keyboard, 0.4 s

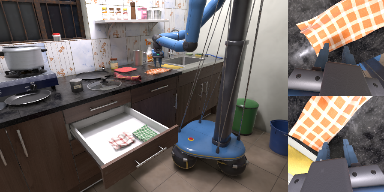R 113 310 1634, 1 98 -19, -100 1 -3, 35. L 111 310 1492, -1 98 19, 100 0 5, 34. Base. Camera 1182, -1 37 93, 100 4 0

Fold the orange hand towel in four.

R> a11 f1 s18 q15 L> d21 w8 q15
